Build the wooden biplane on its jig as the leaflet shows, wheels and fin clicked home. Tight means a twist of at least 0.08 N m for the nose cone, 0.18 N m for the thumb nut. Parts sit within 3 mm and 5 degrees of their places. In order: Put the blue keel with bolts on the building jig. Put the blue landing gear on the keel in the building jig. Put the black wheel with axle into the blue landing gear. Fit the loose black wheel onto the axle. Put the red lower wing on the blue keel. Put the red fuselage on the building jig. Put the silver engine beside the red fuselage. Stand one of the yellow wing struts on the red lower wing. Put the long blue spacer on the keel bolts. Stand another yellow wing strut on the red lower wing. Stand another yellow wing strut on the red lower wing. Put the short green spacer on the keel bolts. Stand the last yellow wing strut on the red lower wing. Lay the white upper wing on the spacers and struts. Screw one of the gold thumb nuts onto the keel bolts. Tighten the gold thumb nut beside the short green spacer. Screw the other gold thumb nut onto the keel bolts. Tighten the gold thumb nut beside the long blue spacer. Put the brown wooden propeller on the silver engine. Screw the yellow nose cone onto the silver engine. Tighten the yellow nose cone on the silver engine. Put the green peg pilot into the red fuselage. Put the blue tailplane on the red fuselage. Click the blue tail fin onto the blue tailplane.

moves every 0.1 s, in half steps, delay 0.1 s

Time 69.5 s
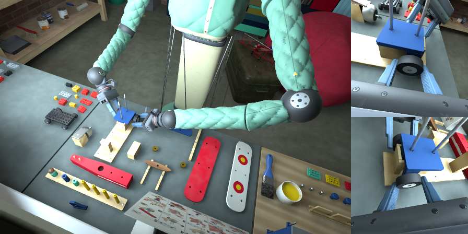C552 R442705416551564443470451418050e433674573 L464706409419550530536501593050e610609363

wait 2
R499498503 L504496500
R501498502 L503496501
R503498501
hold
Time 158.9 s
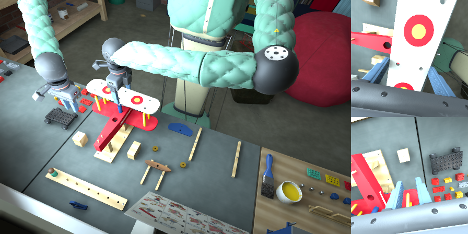C552 R405665388500600500406500535028e356588503 L453659407500600501536500593085e567572356

hold
hold
hold
hold
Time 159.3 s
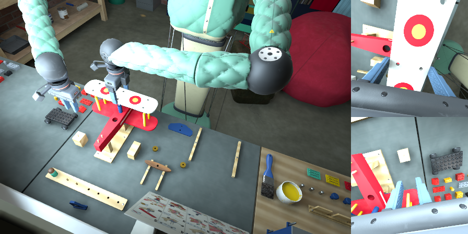C552 R405665388500600500406500535028e356588503 L452660407499600500534501594085e564573357

hold
R503498501 L504498500
hold
R504496500
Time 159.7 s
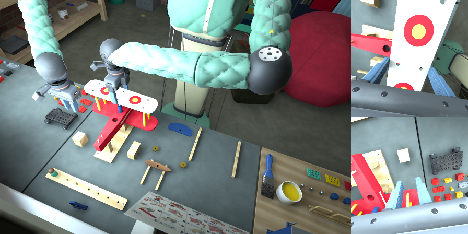C552 R405665388500600500406500535028e356588503 L452660407499600500534500594085e564573357

hold
hold
L503500501
L503506501499500498500
L503508503
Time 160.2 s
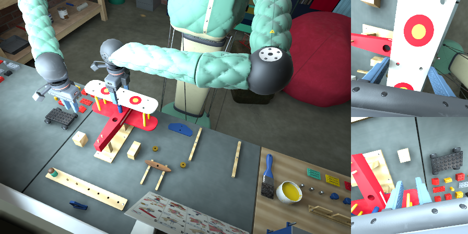C552 R405665388500600500406500535028e356589503 L452660407499600500534500594085e565574357

L503506503
L503506501
L503506501
L503502501
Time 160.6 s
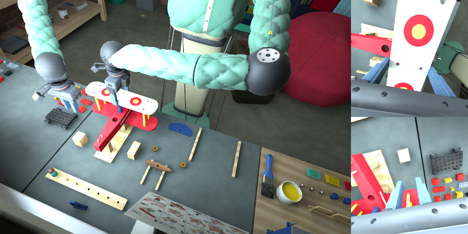C552 R405665388500600500406500535028e357589503 L452662407500600499534500594085e564575358

hold
hold
hold
L503506501
L503516501
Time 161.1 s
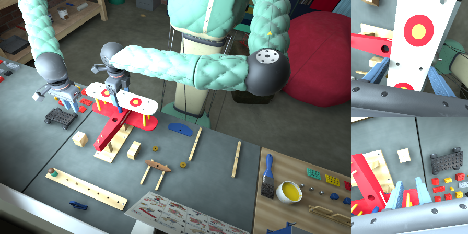C552 R405665388500600500406500535028e357589503 L452663407500600499534500594085e564575358

L503518501
L503510501
L503508501
L503508503
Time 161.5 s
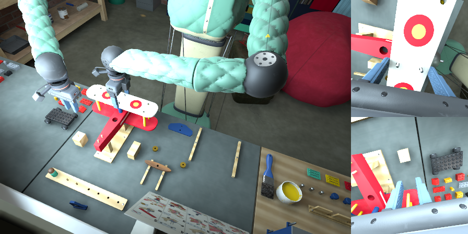C552 R405665388500600500406500535028e357589503 L452667407500600500534500594085e564577358

hold
hold
hold
R503496501500500500517 L503498501500500500516
hold
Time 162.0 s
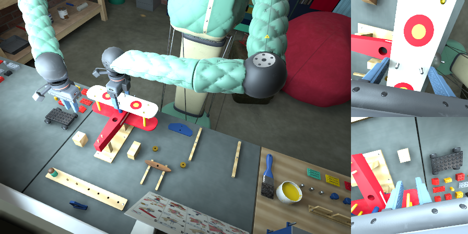C552 R405665388500600500406500535028e357589503 L452668407500600499534501594085e564578358

hold
hold
hold
hold
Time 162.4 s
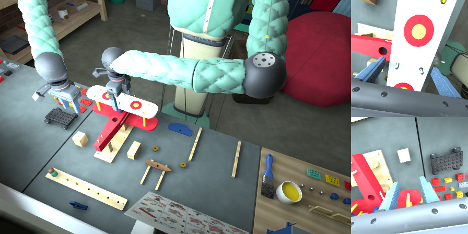C552 R405665388500600500406500535045e357589503 L452668407500600499534501594101e564578358

R506500499 L505492502
R530516494 L513468505500496500500e503484497
R559530485 L527442512500490500500e516470491
R588534477 L555430522501482502500e536466487
R605526470 L582438534501474502500e555476485
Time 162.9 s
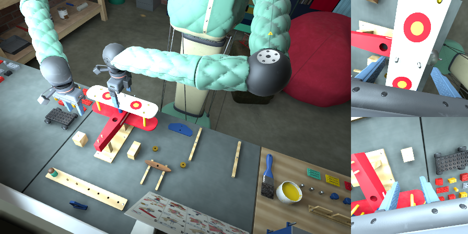C552 R411668387500600500406500535045e358591499 L455662408500600499531501595101e566574357

R613514468 L601456541500470500500e566492487
R615502468 L607478545502468499500e568504490
R616498467 L608506547502468499500e569520494
R615498468 L600530544500468500500
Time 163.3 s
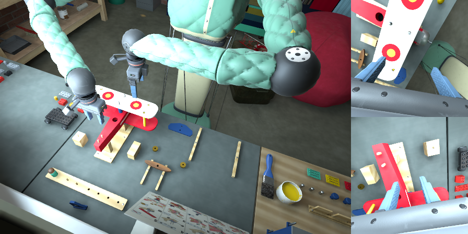C552 R432672380500600501406500535045e365598485 L473653415499600500512500599101e580570354

R615496467 L590554541499468498500
R615498467 L581570536501468497500
R613498468e559524415 L578580534502468499500
R615498467 L578584534500468500500
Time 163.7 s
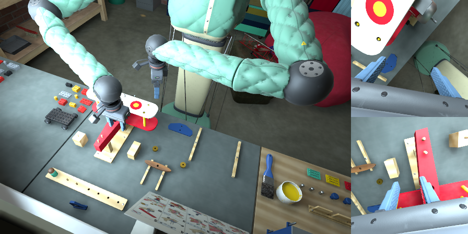C552 R453672374500600501406500535045e375604468 L490662422500600499492501600101e592579354

R616502467498500501500 L578586534500468500500
R614510470 L575580531500470500500e561566519
R612524471 L565568528500474500500e554554518
R609538470 L550554524500480500500e544542516
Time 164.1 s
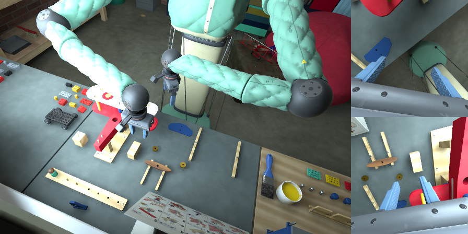C552 R479674366499600500406499535045e387609452 L507681429500600500467500594101e604594357

R599550472 L527528512500490500500
R593560473 L509510505
R587568475
R588574477 L499498503
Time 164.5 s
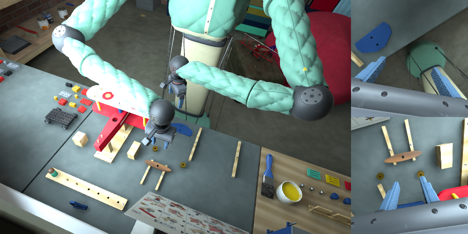C552 R499684359499600500406499535045e404617440 L514689432500600500458500591101e610600360

R586572478
R584570478
R573560481
R556546484
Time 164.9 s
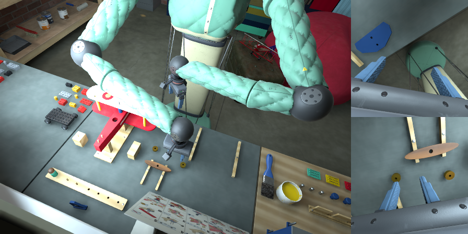C552 R517700354499600501406499535045e421625432 L514689432500600500458500591101e610600360

R529524492
hold
hold
R497496503
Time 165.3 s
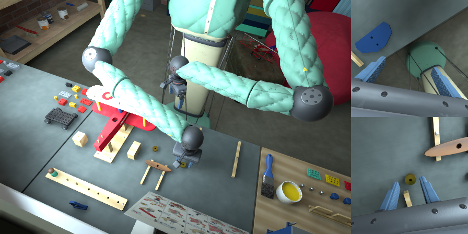C552 R525706351499600500406499535045e429629430 L514689432500600500459500591101e610600360

hold
hold
hold
R497498503
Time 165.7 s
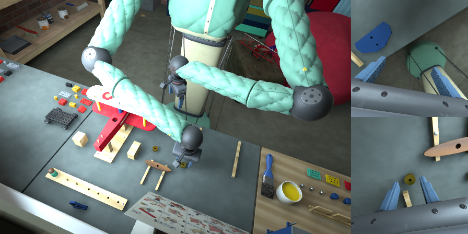C552 R525706352499600500406499535045e429629430 L514689432500600500459500591101e610600360

hold
hold
hold
hold
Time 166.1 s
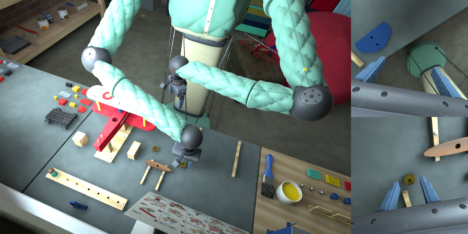C552 R525706352499600500406500535045e429629430 L514689432500600500459500591101e610600360

R499512503
R499526503
R499530503
R498524501
R499512503
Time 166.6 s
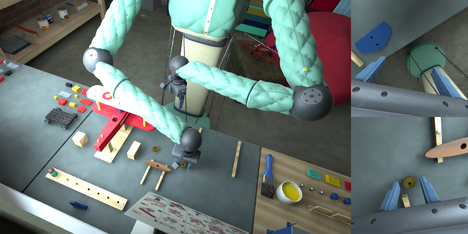C552 R525711352499600500406499535045e430631431 L514689432500600500459500591101e610600360

hold
hold
R501496502499500498460 L499498503500500500460
R501498502500500500460 L499498503500500500460
